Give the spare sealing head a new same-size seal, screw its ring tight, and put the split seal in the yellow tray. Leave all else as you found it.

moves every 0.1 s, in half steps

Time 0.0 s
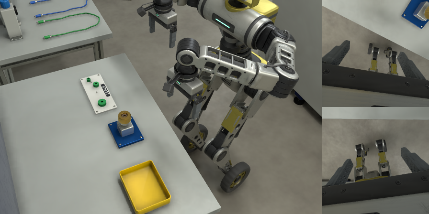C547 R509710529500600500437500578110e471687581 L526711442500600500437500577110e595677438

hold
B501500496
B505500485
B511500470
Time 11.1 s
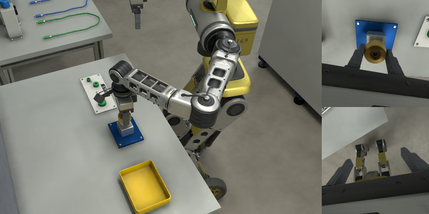C547 R482710561500600500482500598110e474687625 L477745456500600500460500592046e539692421

L500500500500392500500
L500500500500392500500
L500500500500392500500
L500500500500390500500
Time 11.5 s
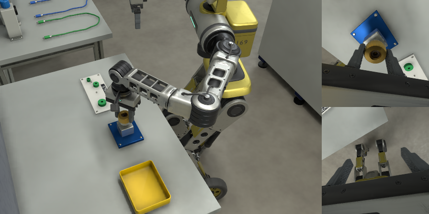C547 R482710561500600500482500598110e474688625 L477744456500600500406500533046e539691421

L500500500500390500500
L500500500500392500500e502494499
L500500500500392500500
L500500500500392500500
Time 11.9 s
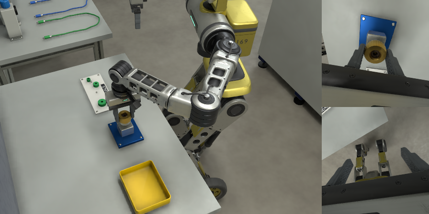C547 R482710561500600500482500598110e474687625 L477744456500600500412500452046e539691421

L500500500500392500500
L500500500500392500500e500496500
L500500500500392500500
L500500500500392500500
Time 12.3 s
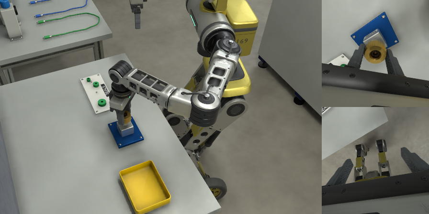C547 R482710561500600500482500598110e474687625 L477744456500600500476500403046e539691421

L500500500500392500500
L500500500500392500500e503492501
L500500500500392500500
L500500500500392500500
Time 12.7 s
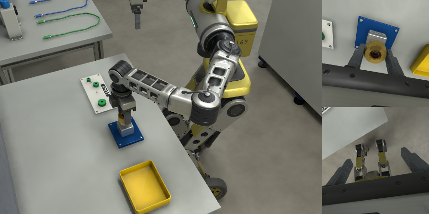C547 R482710561500600500482500598110e474688625 L477744456500600500556500417046e540690421

L500500500500392500500
L500500500500392500500
L500500500500392500500
L500500500500392500500e498494501
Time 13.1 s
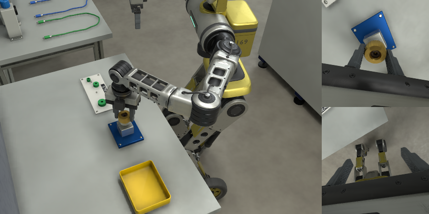C547 R482710561500600500482500598110e474688625 L477744456500600500597500475046e540690421

L500500500500390500500
L500500500500394500500
L500500500500414500500
L500500500500436500500
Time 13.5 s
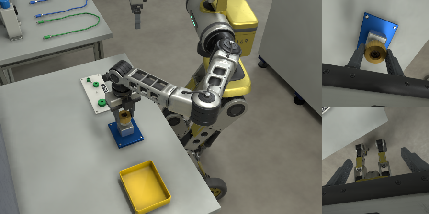C547 R482710561500600500482500598110e474687625 L477744456500600500582500557046e540690421

L500500500500466500500
L500500500500490500500
hold
hold
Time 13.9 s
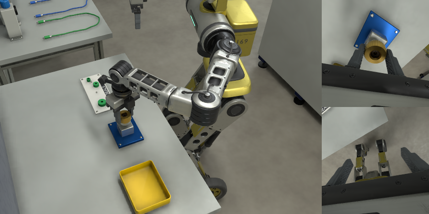C547 R482710561500600500482500598110e474687625 L477744456500600500572500569046e540690421

L500500500500524500510
L500500500500552500500e498496501
L500500500500578500500
L500500500500598500500
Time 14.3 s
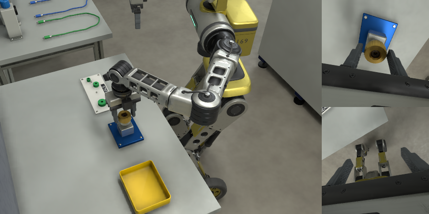C547 R482710561500600500482500598110e474687625 L477744457500600500592500539056e540689421

L500500500500606500500
L500500500500608500500e498500501
L500500500500608500500
L500500500500608500500
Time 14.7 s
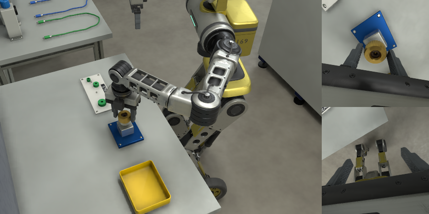C547 R482710561500600500482500598110e474687625 L477744457500600500591500459056e539690421

L500500500500608500500
L500500500500608500500e498498501
L500500500500608500500
L500500500501608502500
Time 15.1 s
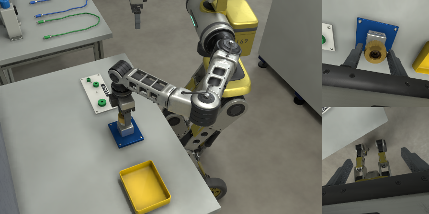C547 R482710561500600500482500598110e474687625 L477744457501600500531500405056e539690421

L500500500501608502500
L500500500500608500500e498500501
L500500500500608500500
L500500500500608500500
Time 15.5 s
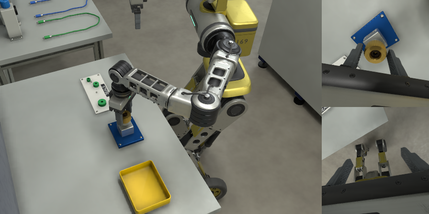C547 R482710561500600500482500598110e474687625 L477744457500600500451500413056e539691421

L500500500500608500500e500498500
L500500500500608500500
L500500500500608500500
L500500500500608500500
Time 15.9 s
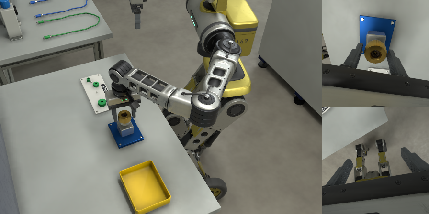C547 R482710561500600500482500598110e474687625 L477744457500600500403500477056e539691421

L499500498500608500500
L500500500500608500500e498498501
L500500500500608500500
L500500500500608500500
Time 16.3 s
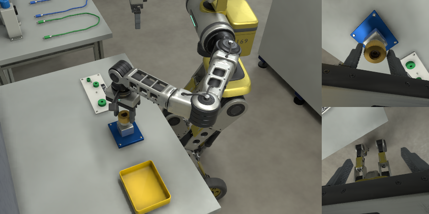C547 R482710561500600500482500598110e474687625 L477744457500600500418500557056e539691421

L502502499500608500500
L500500500500608500500e498500501
L500500500500608500500
L500498500500604500500
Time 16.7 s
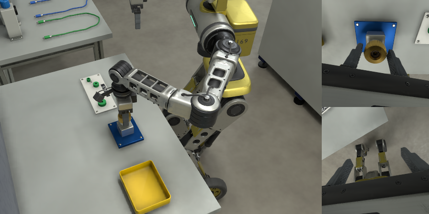C547 R482710561500600500482500598110e474687625 L477744457500600500476500597056e539692421

L500500500500586500500
L500500500500560500479e498496501
L500500500500510500500
L500500500500462500500
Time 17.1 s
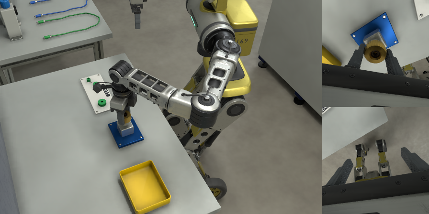C547 R482710561500600500482500598110e474687625 L477744456500600500527500596046e539692421

L500500500500424500500
L500500500500400500500
L500500500500394500500e498496501
L500500500500392500500
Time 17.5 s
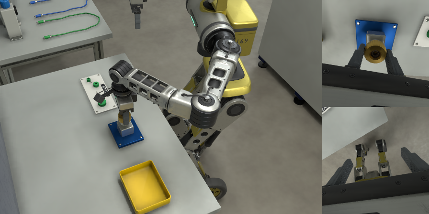C547 R482710561500600500482500598110e474687625 L477744456500600500460500592046e539692421

L500500500500392500500
L500500500500392500500
L500500500500392500500e503492501
L500500500500392500500
